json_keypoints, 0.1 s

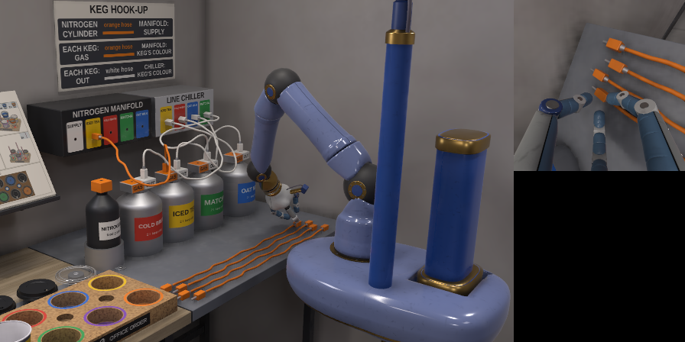R 446 -287 45, -7 -68 -73, 7 72 -69, 25, tips 0 -20 146, 18 11 147, -17 10 146. Base. Camera -568 1346 702, 56 -79 -26, -81 -58 2
{"arm": {"points": [454.5, -205.1, 132.7, 444.2, -303.2, 60.7, 447.5, -271.0, 30.2], "thumb": [0.0, -20.4, 146.5], "index": [18.0, 10.5, 146.8], "middle": [-17.0, 9.8, 146.3]}, "base": [0.0, 0.0, 0.000]}

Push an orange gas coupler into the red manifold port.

{"arm": {"points": [454.1, -204.9, 130.8, 444.6, -303.1, 58.9, 447.9, -270.3, 27.9], "thumb": [0.0, -20.3, 146.4], "index": [18.0, 10.6, 146.6], "middle": [-17.2, 9.9, 146.4]}}
